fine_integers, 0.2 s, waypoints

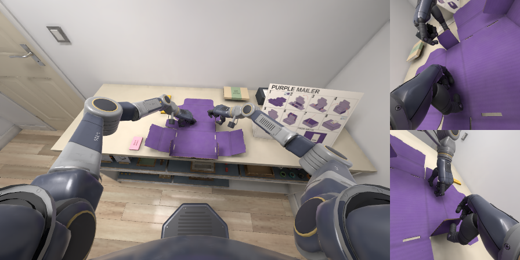R 614 -114 57, 17 22 -96, 59 76 28, 18, tips 17 24 107, 17 70 108, 6 43 74, -10 40 66, -21 39 60. L 613 49 -2, 0 0 -100, -24 97 0, 18, tips 17 -23 106, 17 -69 107, 6 -44 74, -10 -40 66, -21 -39 60. Base. Head 0 54. Camera 108 -1 654, 59 0 -81, 0 -100 0
61404,-11365,5689,9842,28625,4101,1780,1675,2368,10681,1684,6969,10814,614,4326,7398,-978,4038,6611,-2113,3922,5971,61308,4903,-173,-3729,31193,32,1811,1661,-2332,10623,1706,-6920,10687,612,-4366,7444,-992,-4016,6636,-2101,-3941,5986,0,0,0,3,9406

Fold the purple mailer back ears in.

61627,-9004,4267,10610,28547,3314,1771,1710,2426,10653,1655,7003,10762,612,4326,7407,-983,3995,6548,-2069,3917,5973,61297,4923,-251,-3737,31190,40,1880,1630,-2301,10636,1696,-7042,10758,580,-4357,7473,-999,-4023,6668,-2064,-3886,5964,4,0,0,12,9385
